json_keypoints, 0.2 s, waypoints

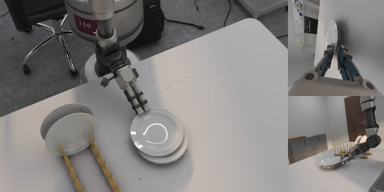R 466 322 60, 54 66 -52, -33 -40 -86, 17. Camera 1203 591 1227, -55 -19 -81, -31 95 -2
{"arm": {"points": [401.3, 241.9, 122.4, 472.3, 329.1, 76.4, 460.0, 314.1, 44.4]}}

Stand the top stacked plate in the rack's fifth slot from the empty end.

{"arm": {"points": [401.1, 242.5, 122.6, 472.4, 330.2, 77.4, 459.1, 314.2, 43.2]}}
